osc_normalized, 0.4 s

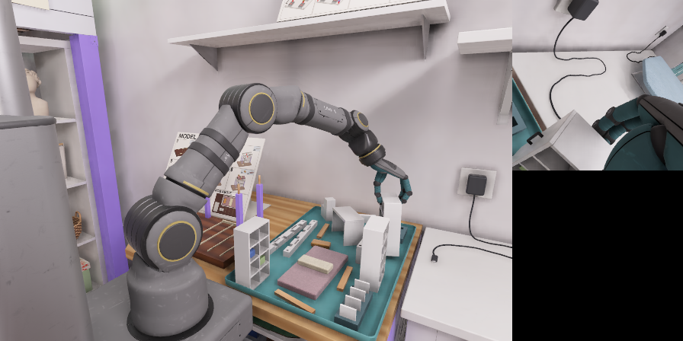R 563 -267 154, 0 0 -100, 29 -96 0, 31, tips 12 15 104, 20 59 106, 5 58 105. Base. Camera -252 -389 438, 81 53 -26, 54 -84 -2

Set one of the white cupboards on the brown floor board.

[0.001, 0.000, 0.041, 0.000, 0.000, 0.000, 0.33, 0.000, 0.000, 0.000, 0.000, 0.000, 0.000, 0.000, 0.000, 0.000, 0.000, 0.000, 0.000]
